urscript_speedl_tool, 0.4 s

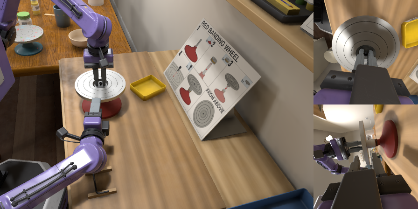R -146 617 659, -7 0 100, 1 100 0, 36. L -152 603 776, 0 100 -1, 99 0 16, 13. Camera 1551, 6 67 74, 100 -8 0

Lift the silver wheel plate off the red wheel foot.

speedl(in_tool([0.000, 0.000, 0.000, 0.00, 0.00, 0.00]), a=5) # right
rq_move(157) # right
speedl(in_tool([0.001, -0.001, 0.001, 0.01, 0.00, 2.09]), a=5) # left
rq_move(219) # left
